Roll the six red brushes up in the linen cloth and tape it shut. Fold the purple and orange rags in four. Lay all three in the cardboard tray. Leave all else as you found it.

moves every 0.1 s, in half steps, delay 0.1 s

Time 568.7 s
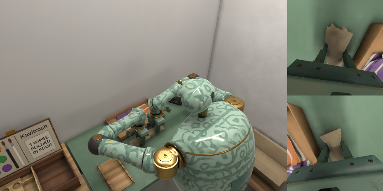C540 R515771488500600500558500419035e574707530 L492771467501600500442500581046e447705410

R500500500500500500497
hold
hold
hold
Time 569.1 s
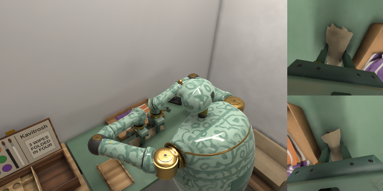C540 R515771488500600500558500419033e574707530 L492771467501600500442500581044e447705410

hold
hold
hold
hold
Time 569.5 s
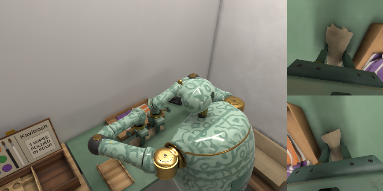C540 R515771488500600500558500419033e574707530 L492771467501600500442500581044e447705410

hold
hold
hold
hold
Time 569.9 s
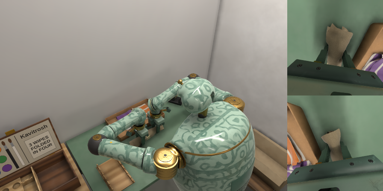C540 R515771488500600500558500419033e574707530 L492771467501600500442500581044e447705410

hold
hold
hold
hold
hold
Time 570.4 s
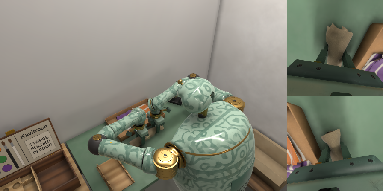C540 R515771488500600500558500419033e574707530 L492771467501600500442500581044e447705410

hold
hold
hold
hold
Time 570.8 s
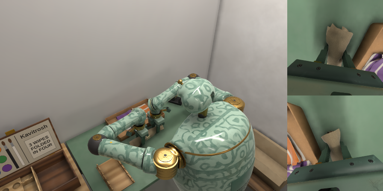C540 R515771488500600500558500419033e574707530 L492771467501600500442500581044e447705410

hold
hold
hold
hold
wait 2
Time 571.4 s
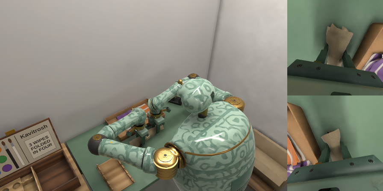C540 R515771488500600500558500419033e574707530 L492771467501600500442500581044e447705410

hold
hold
hold
hold
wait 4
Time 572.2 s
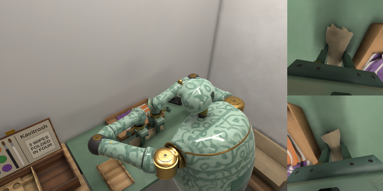C540 R515771488500600500558500419033e574707530 L492771467501600500442500581044e447705410

hold
hold
hold
hold
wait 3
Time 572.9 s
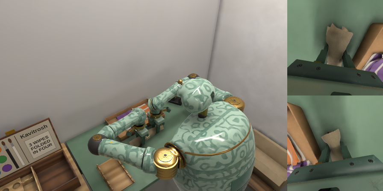C540 R515771488500600500558500419033e574707530 L492771467501600500442500581044e447705410

hold
hold
hold
hold
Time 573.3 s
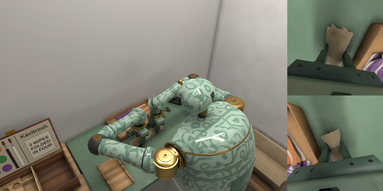C540 R515771488500600500558500419033e574707530 L492771467501600500442500581044e447705410

hold
hold
R501498498502500501497 L502500501500500500497
R501498498502500501496 L502500501500500500496
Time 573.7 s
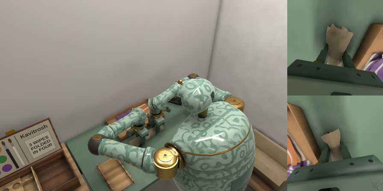C540 R515771488500600500558500419031e574707530 L492771467501600500442500581041e447705410

hold
L501498498500500500497
R500500500500500500497
hold
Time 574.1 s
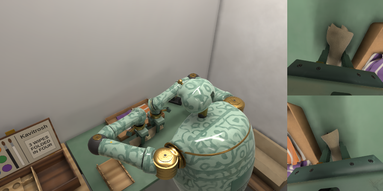C540 R515771488500600500558500419026e574707530 L492771467501600500442501581037e447705410

R500500500500500500497 L500500500500500500497
hold
hold
L501498498
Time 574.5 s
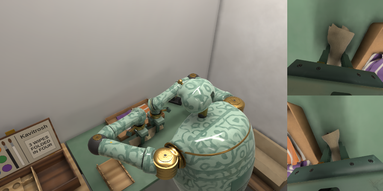C540 R515771488500600500559500419025e574707530 L492772467501600500442501581034e447705410

L501498498502500501497
L501498498502500501508
L501500498500500500497
hold
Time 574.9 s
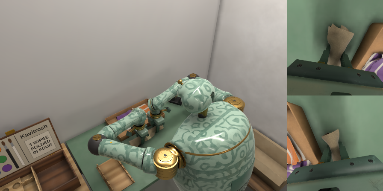C540 R515771488500600500559500419025e574707530 L492771467500600500442500581029e447705410

hold
hold
L500498500499500502497
L500498500500500500496
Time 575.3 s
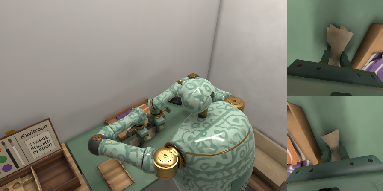C540 R515771488500600500559500419025e574707530 L492771467500600500442500581026e447705410

hold
R501498498500502500500
L503500499500502500497
R502500501 L503500499499502502496
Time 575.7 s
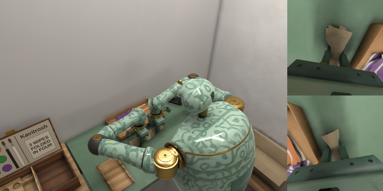C540 R515771488500600500558500419025e574707530 L492771467500600500442500581024e447705410

hold
L501500498500500500500
hold
L501500498500500500496
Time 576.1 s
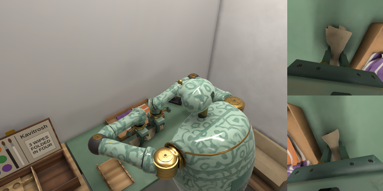C540 R515771488500600500558500419025e574707530 L492771467500600500442500581024e447705410

L501500498500500500508
hold
hold
hold
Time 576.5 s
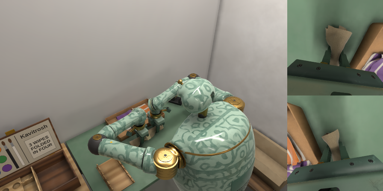C540 R515771488500600500558500419025e574707530 L492771467500600500442500581023e447705410

hold
hold
hold
hold
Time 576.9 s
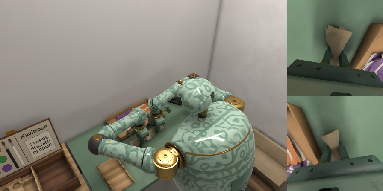C540 R515771488500600500558500419025e574707530 L492771467500600500442500581023e447705410

hold
hold
hold
hold
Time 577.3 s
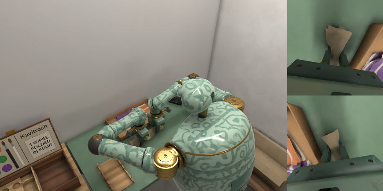C540 R515771488500600500558500419025e574707530 L492771467500600500442500581023e447705410

hold
hold
hold
hold
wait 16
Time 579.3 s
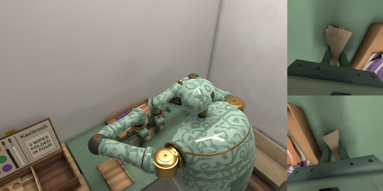C540 R515771488500600500558500419025e574707530 L492771467500600500442500581023e447705410

hold
hold
hold
hold
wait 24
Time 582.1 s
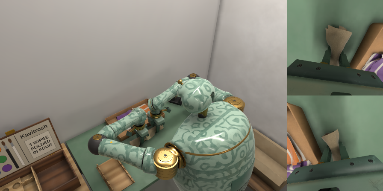C540 R515771488500600500558500419025e574707530 L492771467500600500442500581023e447705410

hold
hold
hold
hold
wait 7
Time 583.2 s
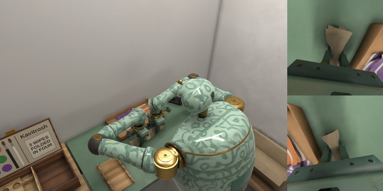C540 R515771488500600500558500419025e574707530 L492771467500600500442500581023e447705410

hold
hold
hold
hold
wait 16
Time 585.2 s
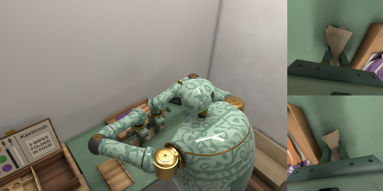C540 R515771488500600500558500419025e574707530 L492771467500600500442500581023e447705410

hold
hold
hold
hold
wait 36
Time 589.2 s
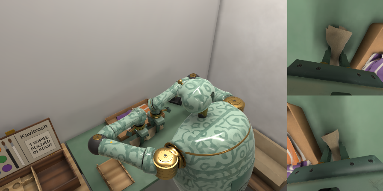C540 R515771488500600500558500419025e574707530 L492771467500600500442500581023e447705410

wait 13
R500490500 L501490498
R500482500 L501482498
R501478498 L500478500
R500478500 L500478500
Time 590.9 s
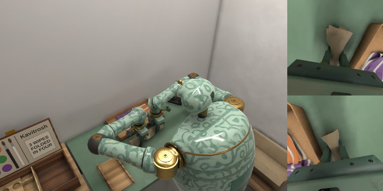C540 R515769488500600500558500419025e574705530 L492769467500600500442500581023e447703410

R496476503 L499476502
R496474503 L496474503
R496472503 L495472506
R495472504 L495472506
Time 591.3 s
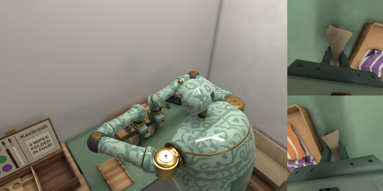C540 R514764489500600500558500419025e574701530 L491764468500600500442500581023e447699410

R495472506 L497472505500502500500
R495474506 L495474504
R498484504 L498484504
R500494500
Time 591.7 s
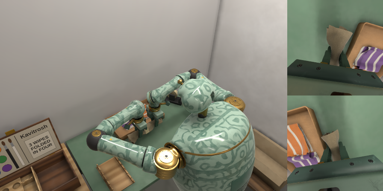C540 R513758490500600500558500419025e574698530 L490758469500600500442500581023e448696410

hold
hold
hold
hold
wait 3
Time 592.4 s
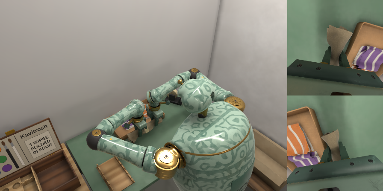C540 R513758490500600500558500419025e574698530 L490758469500600500442500581023e448696410

L501498498
hold
hold
hold
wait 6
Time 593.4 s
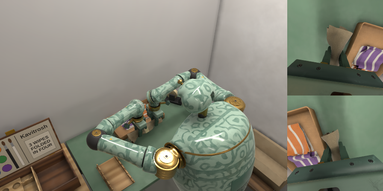C540 R513758490500600500558500419025e574698530 L490758469500600500442500581023e448696410

hold
hold
hold
hold
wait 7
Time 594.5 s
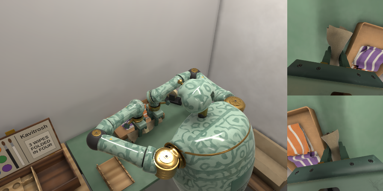C540 R513758490500600500558500419025e574698530 L490758469500600500442500581023e448696410

hold
hold
hold
hold
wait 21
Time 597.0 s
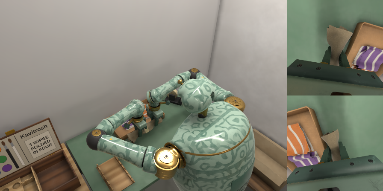C540 R513758490500600500558500419025e574698530 L490758469500600500442500581023e448696410

hold
hold
hold
hold
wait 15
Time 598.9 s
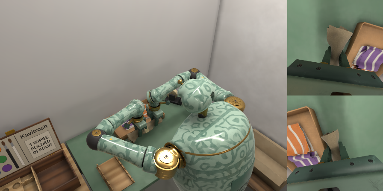C540 R513758490500600500558500419025e574698530 L490758469500600500442500581023e448696410

hold
hold
hold
hold
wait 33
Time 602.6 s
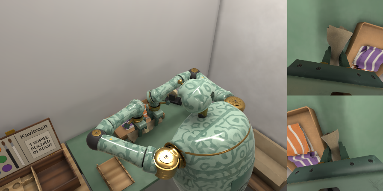C540 R513758490500600500558500419025e574698530 L490758469500600500442500581023e448696410

hold
hold
hold
hold
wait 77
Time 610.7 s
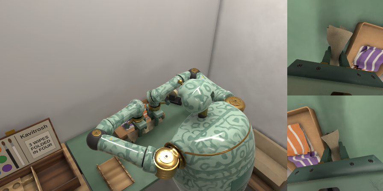C540 R513758490500600500558500419025e574698530 L490758469500600500442500581023e448696410

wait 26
R489496512 L488496514
R479492527 L475492530
R474492532500500500497 L470492536
R474494529500500500496 L470494536
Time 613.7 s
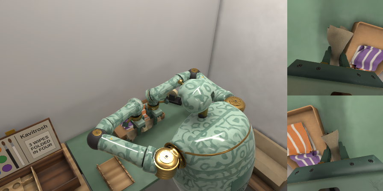C540 R510757494500600500558500419024e573698529 L486757473500600500442500581023e448696412

R474498529499500502508 L471498534
R475502530 L471504534
R475506530 L472508537
R474508527 L471508534
